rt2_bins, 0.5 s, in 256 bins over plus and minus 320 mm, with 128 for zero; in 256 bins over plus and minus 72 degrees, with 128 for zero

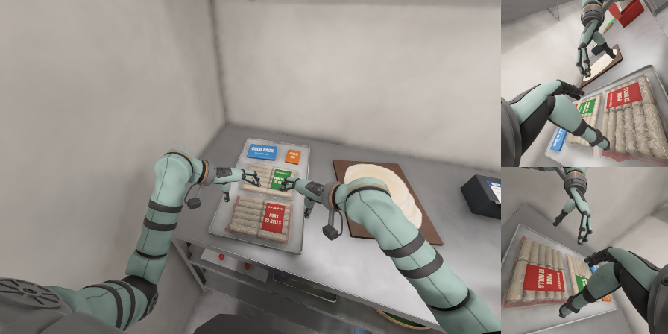R 454 32 980, 15 26 -95, 49 82 30, 81, tips 13 -11 103, 18 88 104, 3 90 106. L 443 179 978, 19 -24 -95, -60 73 -31, 81, tips 13 11 103, 18 -89 104, 3 -90 105. Base. Head 19 41. Camera 105 29 1440, 67 24 -70, 32 -95 -2

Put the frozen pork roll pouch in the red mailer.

0 132 134 123 128 128 130 0 128 128 128 128 128 128 128 128 128 131 131 124 128 128 130 0 128 128 128 128 128 128 128 128 128 128 128 128 128 128
